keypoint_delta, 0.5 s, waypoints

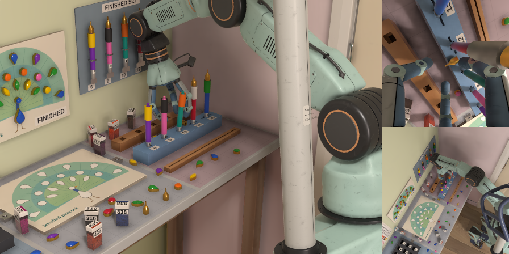R -31 671 1564, 30 95 -11, -7 -9 -99, 50, tips 0 -33 147, 29 17 147, -28 16 147. Camera 733, 1 41 91, 100 -2 0

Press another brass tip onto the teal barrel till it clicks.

R500512500t500500500i500500500m500500500
